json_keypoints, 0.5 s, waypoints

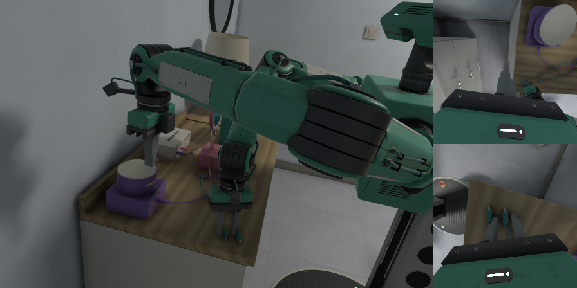R 449 263 22, -5 11 -99, 89 45 1, 29. L 620 390 251, 0 0 -100, -11 -99 -1, 0. Base. Camera 349 959 588, 20 -89 -41, -96 -27 12
{"right": {"points": [454.9, 250.0, 140.8, 427.5, 251.6, 21.4, 471.3, 273.9, 21.7]}, "left": {"points": [619.7, 389.0, 370.9, 618.8, 379.6, 250.8, 621.0, 399.5, 250.9]}, "base": [0.0, 0.0, 0.000]}

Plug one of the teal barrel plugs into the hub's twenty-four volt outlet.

{"right": {"points": [454.3, 249.7, 129.5, 439.6, 258.0, 10.2, 457.6, 267.2, 10.3]}, "left": {"points": [619.4, 388.7, 371.1, 618.5, 379.4, 251.1, 620.7, 399.2, 251.2]}, "base": [0.2, 0.0, 0.000]}
